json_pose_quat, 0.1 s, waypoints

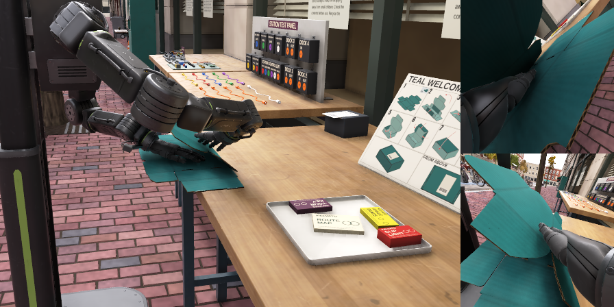R 369 -156 845, -49 13 -86, 11 99 9, 25, tips 46 87 62, 22 120 82, 4 129 85, -15 122 82, -33 101 75. L 320 -26 760, 33 -16 -93, -83 42 -36, 25, tips 46 -87 63, 22 -120 81, 4 -129 85, -15 -122 82, -33 -103 72. Base. Camera 119 -1387 1236, 25 92 -29, 97 -26 1
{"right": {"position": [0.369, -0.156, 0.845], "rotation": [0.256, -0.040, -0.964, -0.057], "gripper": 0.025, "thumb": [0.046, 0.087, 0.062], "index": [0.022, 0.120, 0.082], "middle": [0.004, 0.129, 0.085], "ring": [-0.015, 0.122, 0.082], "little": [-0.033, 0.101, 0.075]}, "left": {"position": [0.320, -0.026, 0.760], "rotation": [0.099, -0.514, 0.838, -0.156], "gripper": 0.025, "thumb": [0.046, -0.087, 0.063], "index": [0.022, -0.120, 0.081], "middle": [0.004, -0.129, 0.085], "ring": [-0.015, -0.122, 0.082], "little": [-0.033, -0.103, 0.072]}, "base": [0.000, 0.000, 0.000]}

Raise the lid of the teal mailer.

{"right": {"position": [0.372, -0.157, 0.847], "rotation": [0.257, -0.038, -0.964, -0.049], "gripper": 0.010, "thumb": [0.047, 0.087, 0.062], "index": [0.022, 0.118, 0.084], "middle": [0.005, 0.122, 0.092], "little": [-0.033, 0.103, 0.072]}, "left": {"position": [0.317, -0.025, 0.749], "rotation": [0.084, -0.513, 0.844, -0.132], "gripper": 0.010, "thumb": [0.048, -0.087, 0.063], "index": [0.023, -0.111, 0.090], "middle": [0.007, -0.111, 0.101], "ring": [-0.015, -0.116, 0.088], "little": [-0.033, -0.104, 0.071]}, "base": [0.000, -0.001, 0.000]}
